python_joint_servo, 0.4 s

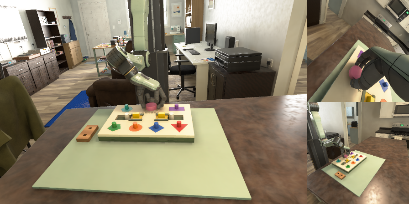R joints 6 5 104 39 -111 -84, 463 82 65, 0 0 -100, -4 100 0, 50, tips 19 21 149, 30 90 150, 8 90 150, -14 49 79. Torso joints 813. Base. Camera 1224 211 426, -90 -14 -41, -12 99 -7
arm.servo_j([0.098, 0.095, 1.817, 0.689, -1.929, -1.466])
arm.gripper.move(0.050)
arm.move_thumb(0.019, 0.021, 0.149)
arm.move_index(0.030, 0.090, 0.150)
arm.move_middle(0.008, 0.090, 0.150)
arm.move_ring(-0.014, 0.049, 0.079)
torso.move(0.813)
base.move(0.000, 0.000, 0.000)

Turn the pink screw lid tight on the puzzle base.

arm.servo_j([0.104, 0.082, 1.834, 0.687, -1.908, -1.433])
arm.gripper.move(0.033)
arm.move_thumb(0.019, 0.023, 0.148)
arm.move_index(0.031, 0.087, 0.150)
arm.move_middle(0.008, 0.087, 0.150)
arm.move_ring(-0.014, 0.049, 0.080)
